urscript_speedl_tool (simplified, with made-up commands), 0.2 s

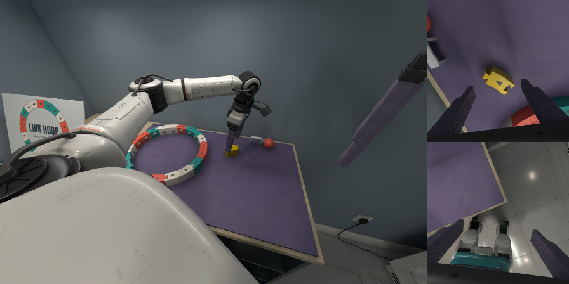R 245 150 95, 0 100 0, 70 0 -72, 128. L 86 406 480, -10 99 6, -48 0 -88, 88. Base. Head 46 40. Camera 486, 0 64 76, 100 0 0

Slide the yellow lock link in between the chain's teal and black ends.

right: speedl(in_tool([0.000, 0.000, 0.000, 0.00, 0.00, 0.00]), a=5)
right: rq_move(0)
left: speedl(in_tool([-0.006, 0.004, -0.004, -0.12, 0.38, -1.71]), a=5)
left: rq_move(160)
set_base([0.000, 0.000, 0.00])
set_head([0.00, 0.00])
